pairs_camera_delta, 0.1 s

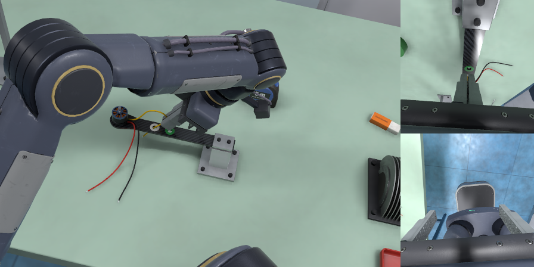R 0 231 432, -11 59 80, 0 81 -59, 110. L -53 -22 914, -61 38 69, -19 77 -60, 1. Camera 1638, 11 -59 -80

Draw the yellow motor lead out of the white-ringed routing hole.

R: position x=+0 y=+0 z=+0 rotation rx=+0.1 ry=+0.1 rz=+0.0 | L: position x=-1 y=-7 z=-8 rotation rx=-1.7 ry=+7.5 rz=-5.7 grip=-1
